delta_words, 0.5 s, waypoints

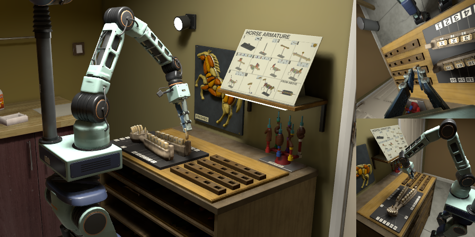R 41 586 1932, 25 89 -38, -50 45 74, 12. Base. Camera 767, 0 27 96, 100 -1 0

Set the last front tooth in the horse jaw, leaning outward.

R left 108 down 1 away 160 ccw 2 close 12 B500500500
